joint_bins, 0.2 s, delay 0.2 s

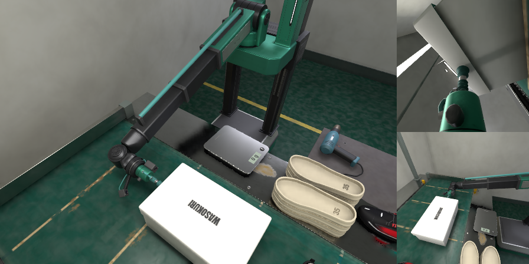R joints 0 76 204 204 90 -90 5, 912 200 884, 0 100 0, -32 0 -95, 40. Torso joints 600. Camera 1179 543 1547, -56 -42 -71, -60 80 0

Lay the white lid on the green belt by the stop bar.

131 129 128 128 127 125 129 255 128
